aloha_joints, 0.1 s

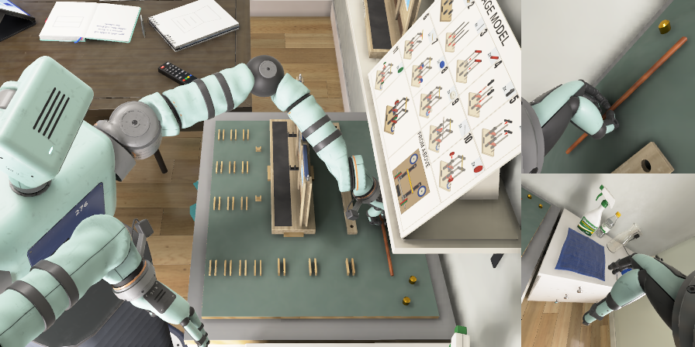R joints 136 60 -86 127 -122 98 -112, 430 -54 282, 0 0 -100, 100 0 0, 81, tips 13 -10 103, 18 89 104, 3 90 105. L joints 81 85 -95 86 71 -47 88, 585 506 9, 0 0 -100, -85 -53 0, 0, tips 15 -32 90, 15 -47 91, 5 -37 58. Torso joints 168. Base. Camera 746 -316 1106, -34 56 -76, 85 53 0
[1.410, 1.489, -1.653, 1.494, 1.239, -0.821, 1.532, 0.00, 0.015, -0.032, 0.090, 0.015, -0.047, 0.091, 0.005, -0.037, 0.058, 2.367, 1.039, -1.506, 2.215, -2.136, 1.709, -1.958, 1.00, 0.013, -0.010, 0.103, 0.018, 0.089, 0.104, 0.003, 0.090, 0.105, 0.168, 0.000, 0.000, 0.000]

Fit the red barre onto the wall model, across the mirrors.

[1.425, 1.502, -1.647, 1.505, 1.261, -0.839, 1.519, 0.00, 0.015, -0.034, 0.089, 0.016, -0.045, 0.090, 0.005, -0.037, 0.056, 2.367, 1.040, -1.505, 2.216, -2.136, 1.709, -1.958, 1.00, 0.013, -0.010, 0.103, 0.018, 0.089, 0.104, 0.003, 0.090, 0.105, 0.168, 0.000, 0.000, 0.000]
